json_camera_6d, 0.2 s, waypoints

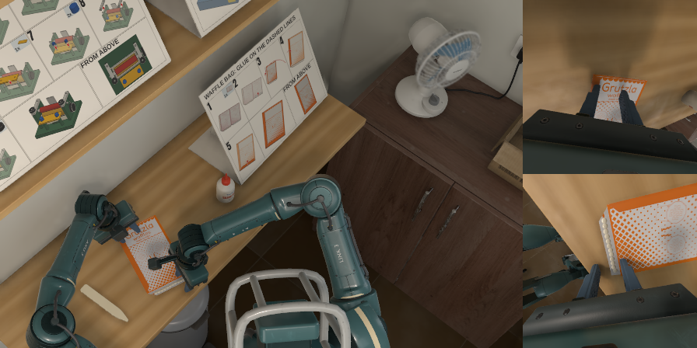R -191 262 1651, -19 54 82, -52 -76 38, 36. L -339 151 1701, 21 36 91, 82 -57 3, 35. Base. Camera 1551, 7 -54 -84
{"right": {"position": [-0.191, 0.262, 1.651], "rotation": [-0.831, 0.353, -0.430, -0.522, -0.761, 0.384], "gripper": 0.036}, "left": {"position": [-0.339, 0.151, 1.701], "rotation": [-0.528, -0.738, 0.420, 0.822, -0.569, 0.033], "gripper": 0.035}, "base": [0.000, 0.000, 0.000]}

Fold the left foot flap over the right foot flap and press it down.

{"right": {"position": [-0.195, 0.259, 1.657], "rotation": [-0.831, 0.352, -0.431, -0.522, -0.761, 0.384], "gripper": 0.036}, "left": {"position": [-0.340, 0.156, 1.707], "rotation": [-0.529, -0.736, 0.423, 0.820, -0.571, 0.032], "gripper": 0.036}, "base": [0.000, 0.000, 0.000]}
